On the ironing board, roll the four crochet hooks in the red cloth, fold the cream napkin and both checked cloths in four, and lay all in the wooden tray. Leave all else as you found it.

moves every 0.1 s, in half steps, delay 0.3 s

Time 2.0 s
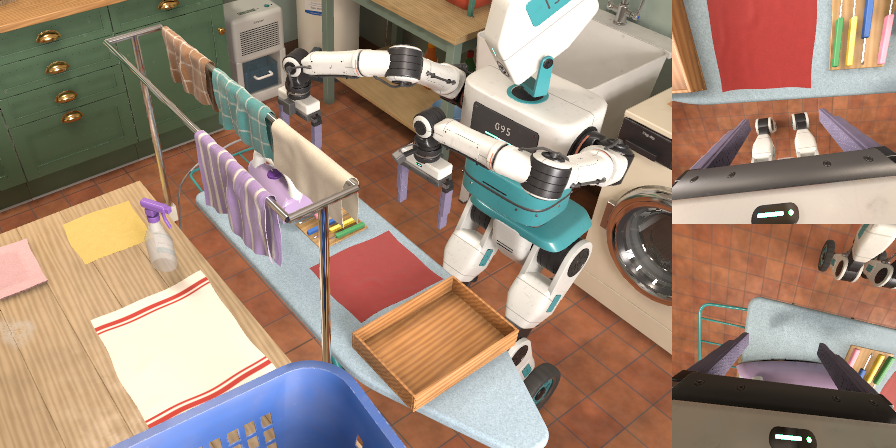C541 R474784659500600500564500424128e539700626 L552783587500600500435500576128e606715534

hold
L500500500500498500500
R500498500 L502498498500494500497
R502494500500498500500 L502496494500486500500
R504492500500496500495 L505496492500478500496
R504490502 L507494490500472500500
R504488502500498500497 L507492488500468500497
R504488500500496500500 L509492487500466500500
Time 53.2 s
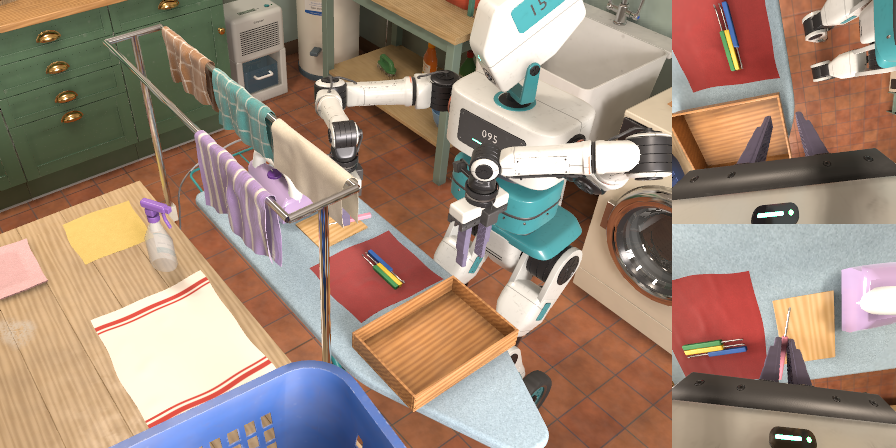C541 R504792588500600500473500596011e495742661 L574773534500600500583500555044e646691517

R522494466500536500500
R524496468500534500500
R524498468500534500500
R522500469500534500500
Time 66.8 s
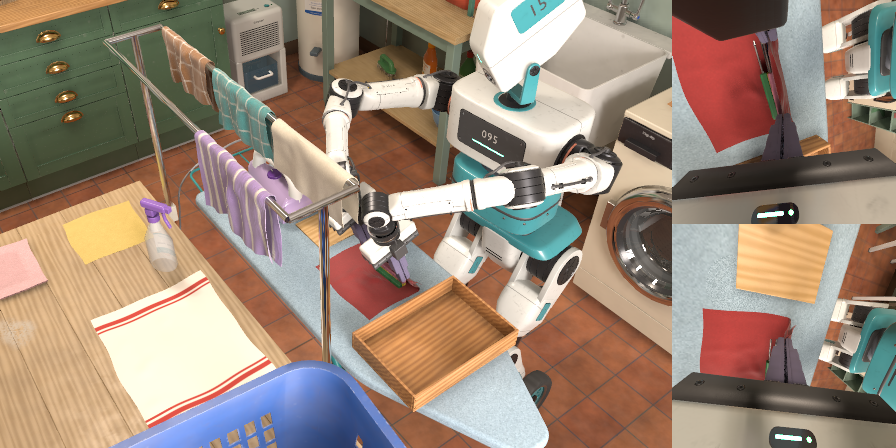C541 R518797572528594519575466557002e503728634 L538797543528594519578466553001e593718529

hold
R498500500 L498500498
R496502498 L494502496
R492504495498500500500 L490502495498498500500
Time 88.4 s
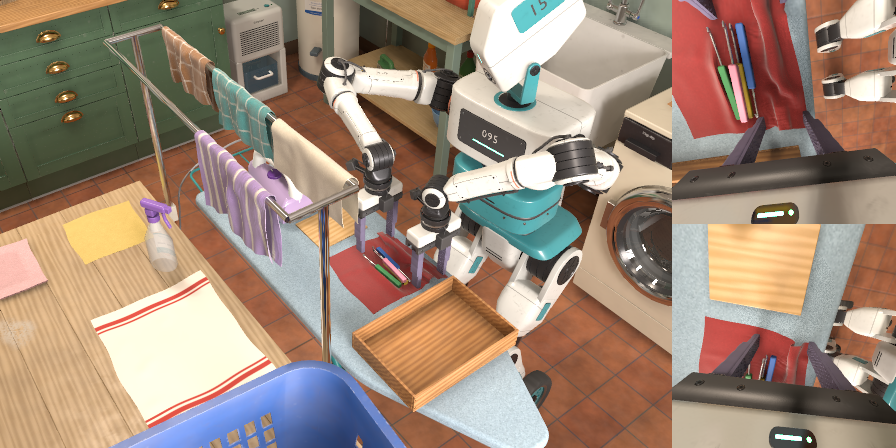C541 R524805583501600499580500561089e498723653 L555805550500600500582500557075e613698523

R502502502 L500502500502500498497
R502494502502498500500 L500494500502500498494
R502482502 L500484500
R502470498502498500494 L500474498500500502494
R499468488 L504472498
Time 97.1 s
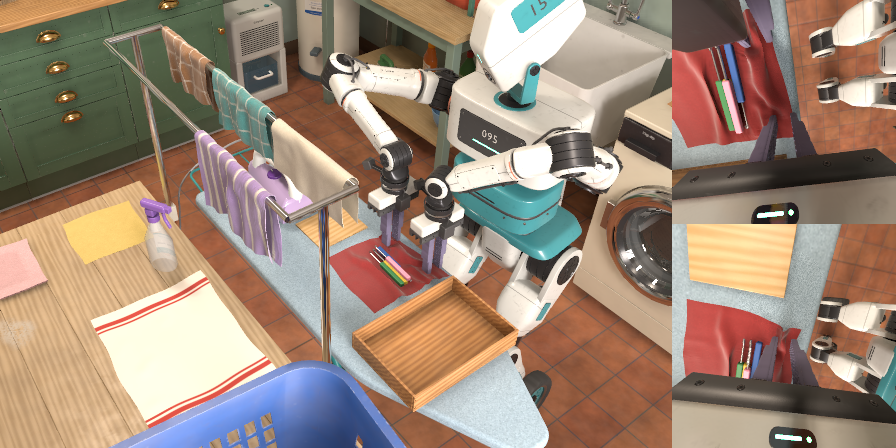C541 R534804583500600501579500561023e501718648 L557804557500600500582500557025e612695526

R500502500 L500502500
R500506500 L500504500
R500506500 L500506500
R500506500 L500506500498500500497
R500508500 L500506500498500500509
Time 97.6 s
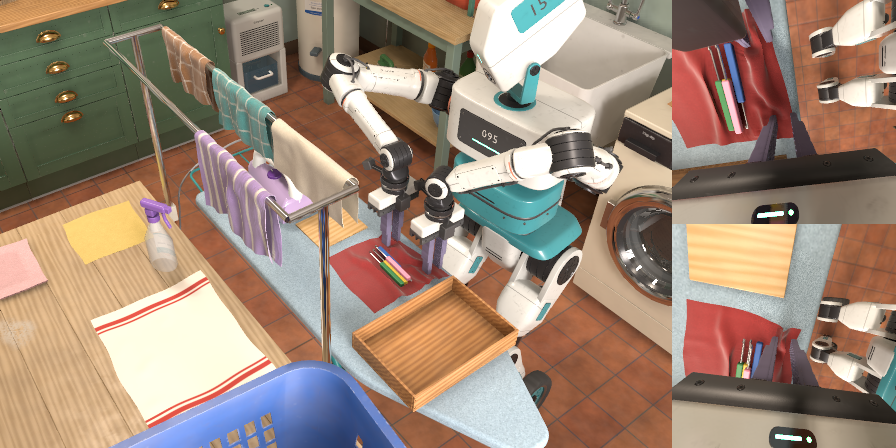C541 R534804583500600500579500561023e501718648 L557804558500600500582500557025e612696526

L500506500500500500500
hold
R500506500500498500494 L500508500500500500504
hold
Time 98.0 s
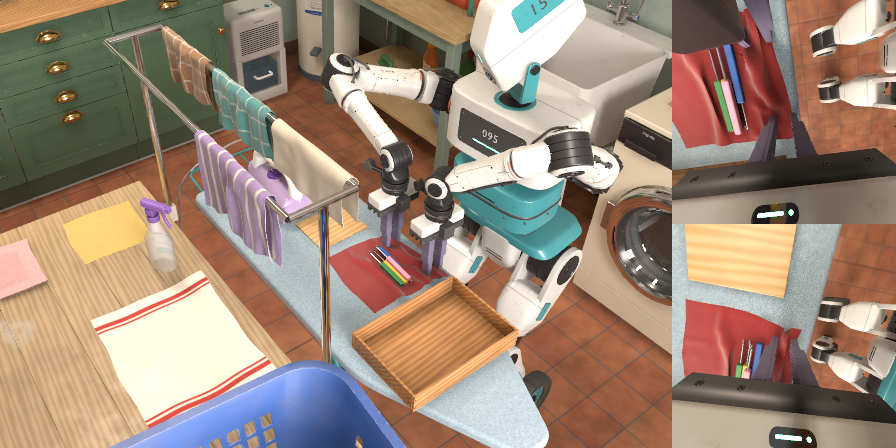C541 R534805583500600500579500561023e501718648 L557805558500600499582500557025e611696527

L500506500
R500508500
R500508500502500498497
R500506500 L498506498500500500504
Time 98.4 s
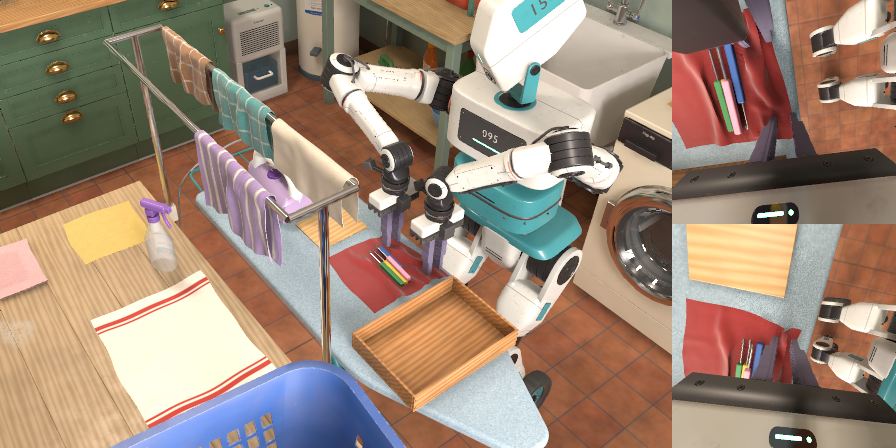C541 R534805583499600500579501562020e501718648 L557805558500600499582500557024e611696527

hold
hold
R500508502500500500495 L500506498500500500496
hold
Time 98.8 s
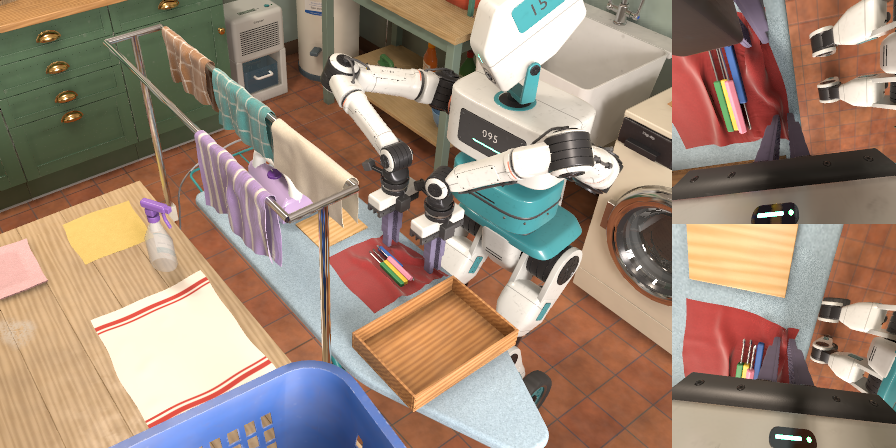C541 R533805583500600500579500561015e501718648 L557805558500600500582500557013e611696527

R502508502502500498497 L500506498500500500497
L500508498
R502508502502500498497 L500508498500500500497
hold
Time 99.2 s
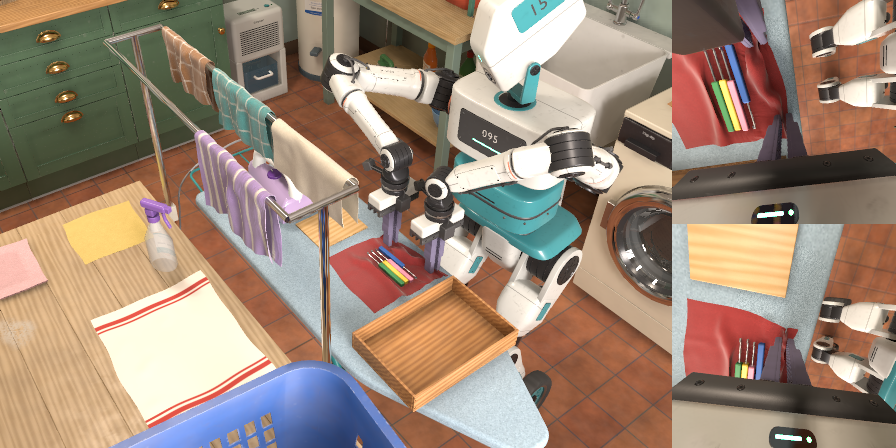C541 R533805583499600500579501561005e501718648 L557805558500600500582500557003e611696527

hold
hold
Re504492496
R502508502500500500504 L500508498500500500504
L500506498
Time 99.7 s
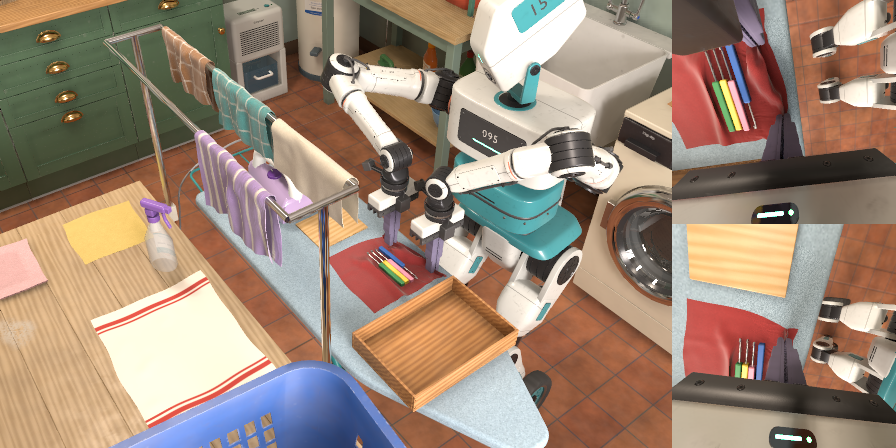C541 R533805583500600500579500561002e501718648 L557805558500600500582500557001e612696526

R500504502502500498500 L500502498500500498500
R500498502502500496500 L498496498
R500490500502500496500 L496486498502500496500
R496484498502500496500 L494478496502500496500
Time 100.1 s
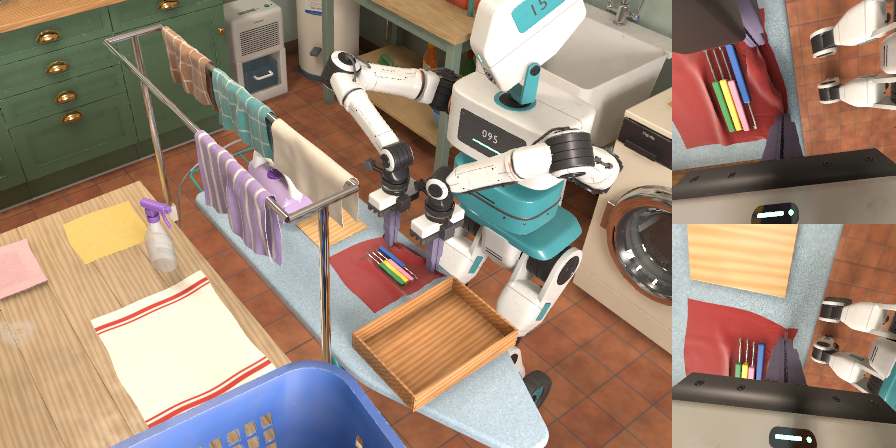C541 R533805583499600500579501561002e502717648 L557805558500600500582500557002e612696526

R494480496504500494500 L492476493502500496500
R492482495504500494500 L489476491504500494500
R490484493504500494500 L485476491507500492500
R489484491505500492500 L483480489505500492500
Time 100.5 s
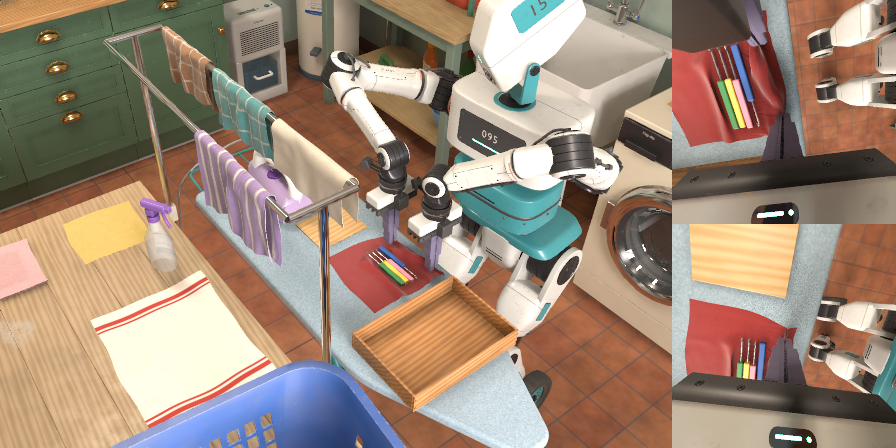C541 R533802583503600502579497561002e501717648 L556801557502600501582497557002e612696526

R487488491507500492500 L483484487505500492500
R485492491507500492500 L481490487505500492500
R485498489505500492500 L479496486505500492500
R485500489505500492500 L479502486505500492500
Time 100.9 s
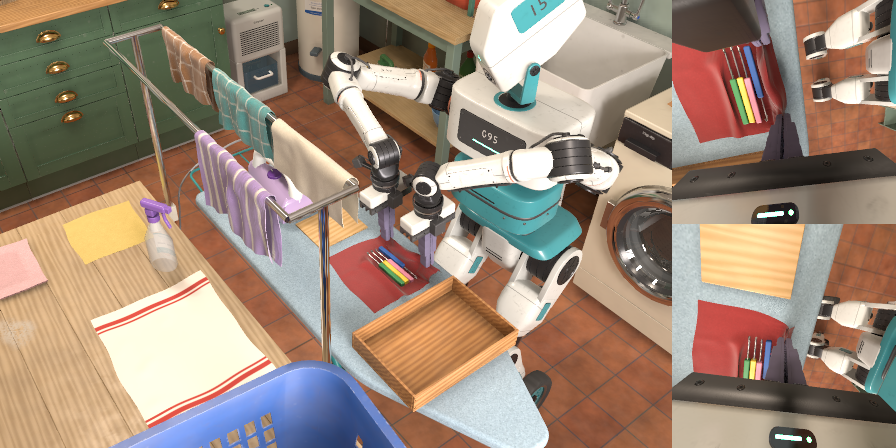C541 R531798581508600505579490561002e501717648 L553796554508600505582490557002e611698525

R485500489505500492500 L477502486507500492500
R483500489507500492500 L477502484507500492500
R481500487507500492500 L477504484505500492500
R483502487505500492500 L479506484505500492500
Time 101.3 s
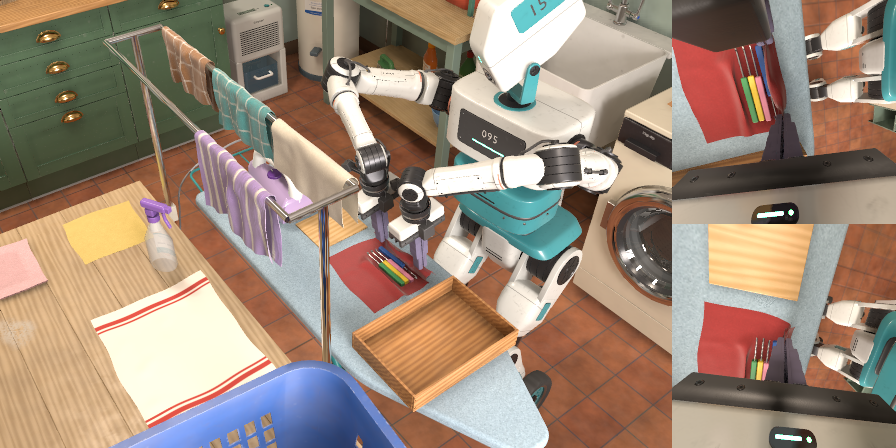C541 R527798579514599510578483560002e502719645 L548795551514599510581483556002e607702525

R485506489505500492500 L479508484505500492500
R485508489507500492500 L481512487505500492500
R485510491507500492500 L481514489507500490500
R487510491505500492500 L483514487507500492500
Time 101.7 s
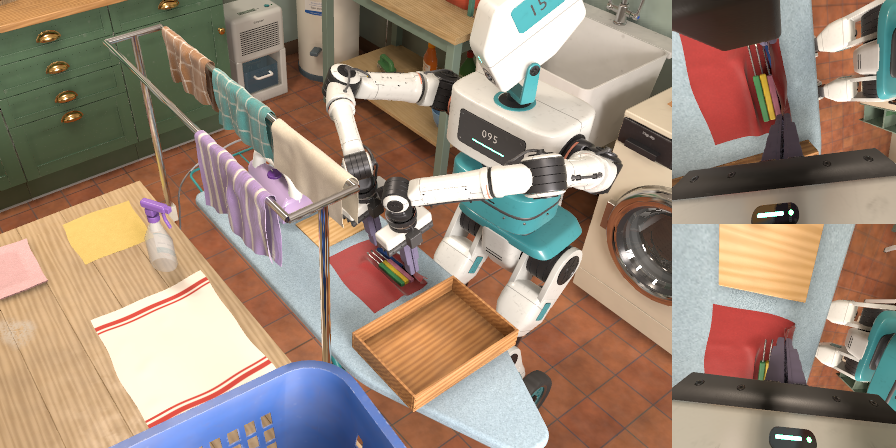C541 R523798576520597514576475560002e502722641 L543796548520597514580475555002e601708526

R488508493504500494500 L485514489504500494500
R490506493504500496500 L488512493502500496500
R492506495 L492508495
R496504498500500498500 L496504498500500498500
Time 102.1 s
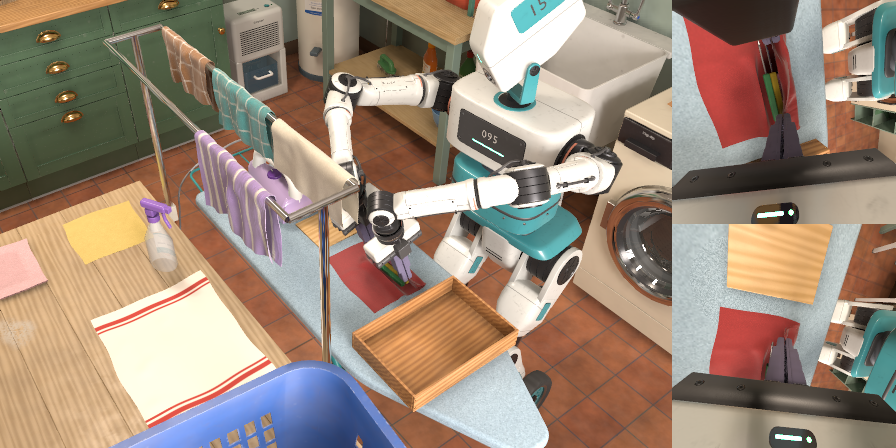C541 R520800574526595518575468558002e503726637 L539799545526595519578468554002e595716528

hold
hold
hold
L498500498500500502500
